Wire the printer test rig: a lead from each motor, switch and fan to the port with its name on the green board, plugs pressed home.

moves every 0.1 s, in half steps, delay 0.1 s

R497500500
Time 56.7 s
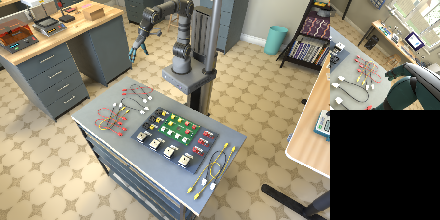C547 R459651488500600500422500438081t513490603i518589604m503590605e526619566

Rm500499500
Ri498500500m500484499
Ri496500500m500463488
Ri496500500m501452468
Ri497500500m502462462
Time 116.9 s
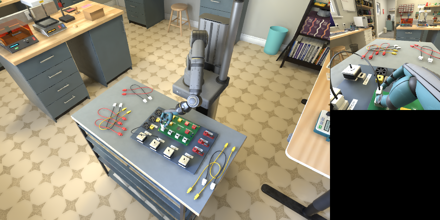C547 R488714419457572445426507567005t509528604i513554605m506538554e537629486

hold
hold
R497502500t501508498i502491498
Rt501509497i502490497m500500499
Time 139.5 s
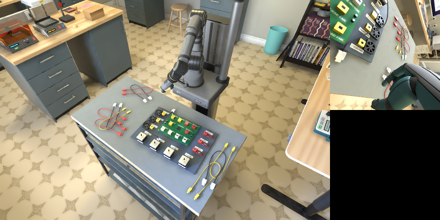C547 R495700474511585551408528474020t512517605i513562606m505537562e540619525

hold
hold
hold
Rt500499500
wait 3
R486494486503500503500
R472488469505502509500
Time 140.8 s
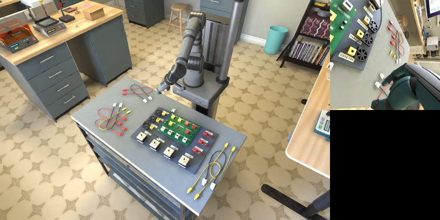C547 R486696464504584554405520476020t512516605i513562606m505537562e535619511

R424466415474510519500
R429468424466510515500
R437470435458508511500
R445474444453506509500
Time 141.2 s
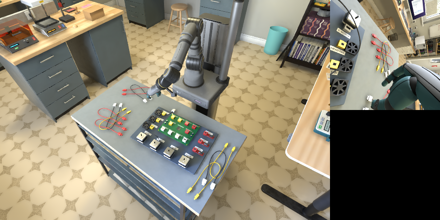C547 R475691450499590544402508480021t512516605i513562606m505537562e532621504

R452476454451504506500
R459478459451502503500
R464482465451502503500
R466484468451502503500
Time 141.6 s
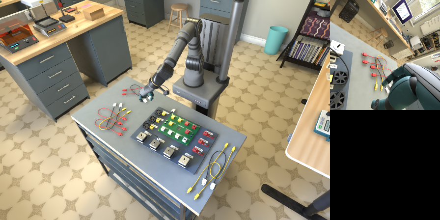C547 R466687440496598517402499482021t512516605i513562606m505537562e531621505

R466486471450502502500
R467486472452500500500
R469488474452498500500
R471490474453498502500
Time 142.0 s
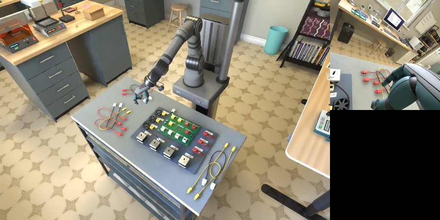C547 R460685433495599488401493485021t512516605i513562606m505537562e531620508

R473490476453498502500
R473490476453498502500
R473490476452496500500
R471492477452496500500
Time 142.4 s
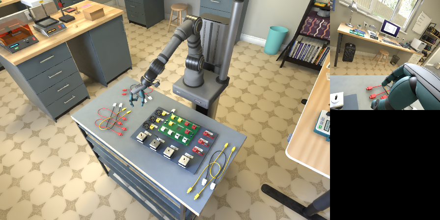C547 R455683427495591460402488486021t512516605i513562606m505537562e531620510

R474492477453496502500
R474494477456496502500
R479494481463496502500
R483496485470496501500
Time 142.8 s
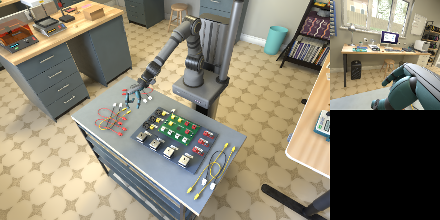C547 R451681422495576435402484488021t512516605i513562606m505537562e529620508

hold
hold
hold
hold
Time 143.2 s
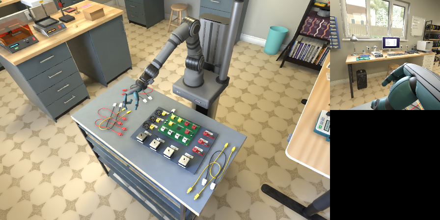C547 R449680420496567426402482488021t512516605i513562606m505537562e528621507

R501502502503494500500
R507504505504486499500
R512508508507474499500
R520514512510466500500
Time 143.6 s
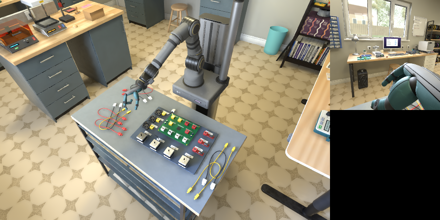C547 R449680420499568427403482485021t512516605i513562606m505537562e527621507

R526518513514458502500
R530520515516456500500
R528520516517456502500
R527520517515456503500e491504489
